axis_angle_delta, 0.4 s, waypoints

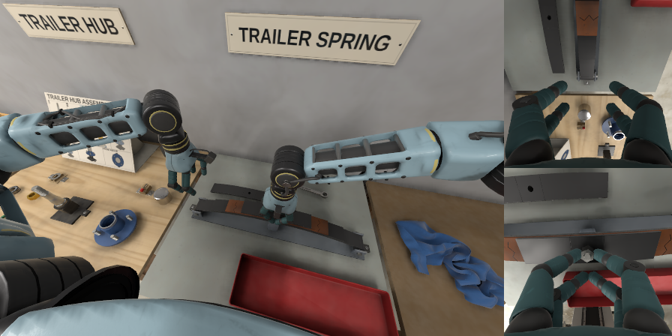R 360 1 136, 0 1 -100, -5 -100 -1, 13, tips 19 -15 131, 19 14 131, -19 8 128, -19 -7 128. L 376 258 211, 0 0 -100, -100 0 0, 57, tips 19 37 131, 19 -36 131, -19 -36 131, -19 37 131. Base. Camera 130 20 610, 63 15 -76, 23 -97 0

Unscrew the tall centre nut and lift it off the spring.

right position: 0.8 -1.7 0.0; rotation: 0.00 0.00 1.00 62.6; gripper: 0.0; thumb: 0.0 0.6 -0.2; index: 0.0 -0.9 -0.4; middle: 0.0 -0.2 -0.1; ring: 0.0 0.2 -0.2
left position: 0.0 0.0 0.0; gripper: 5.8; thumb: 0.0 0.0 0.0; index: 0.0 0.0 0.0; middle: 0.0 0.0 0.0; ring: 0.0 0.0 0.0
